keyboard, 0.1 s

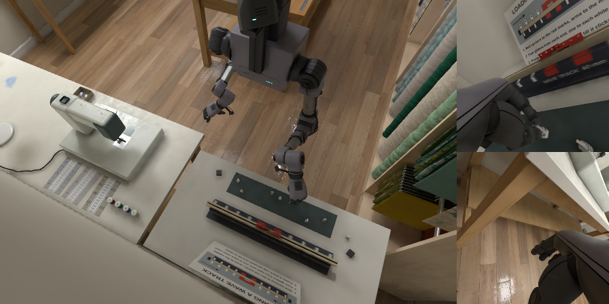R -156 1409 1013, 2 94 33, -94 14 -32, 96, tips 15 -12 123, 26 105 124, 5 106 125, -16 106 122, -40 102 103. L 234 1259 405, 3 99 -14, -7 14 99, 0, tips 14 -42 124, 21 -55 125, 5 -43 70, -11 -40 62, -27 -38 56. Base. Camera 2207, -5 88 47, 100 5 0

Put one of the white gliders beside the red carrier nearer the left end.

L> d15 r3 s21 middle 0 0 -2 ring 0 0 -2 little 0 0 -2
